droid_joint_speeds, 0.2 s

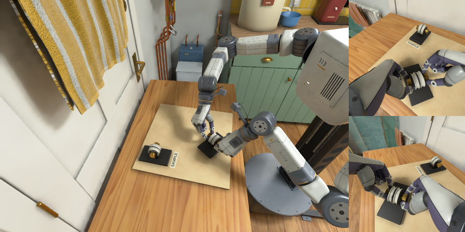R joints 71 40 -83 97 84 -45 36, 547 -33 61, -31 42 -85, 88 46 -9, 9, tips 15 30 124, 15 63 125, 7 43 69, -10 40 62, -21 40 56. L joints 39 24 -47 116 28 -93 100, 519 25 63, 2 -57 -82, -84 -45 29, 9, tips 16 -29 124, 16 -62 125, 7 -44 69, -10 -40 61, -21 -40 55. Torso joints 658. Camera 779 467 730, -11 -69 -71, -98 20 -4

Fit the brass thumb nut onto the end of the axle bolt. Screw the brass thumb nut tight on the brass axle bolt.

[0.28, -0.49, -0.09, -0.74, 0.66, -1.00, -0.03, 1.00, 0.000, 0.000, 0.000, 0.000, 0.000, 0.000, 0.000, 0.001, -0.009, 0.000, 0.000, -0.009, -0.003, -0.002, -0.007, -0.01, 0.09, -0.76, 0.36, -1.47, 0.08, 0.15, 1.00, 0.000, 0.000, 0.000, 0.000, 0.000, 0.000, 0.000, -0.001, -0.014, 0.000, 0.000, -0.008, -0.003, 0.002, -0.006, 0.000]
